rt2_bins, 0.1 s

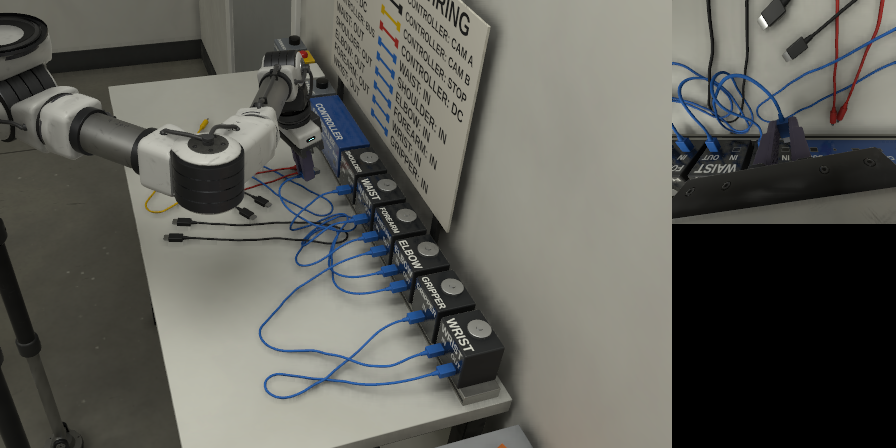R 713 38 876, 20 -1 -98, -22 97 -6, 15. Base. Camera 364 -1055 1696, 28 72 -64, 95 -31 6

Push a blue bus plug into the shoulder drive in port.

0 135 130 123 130 127 118 255 128 128 128
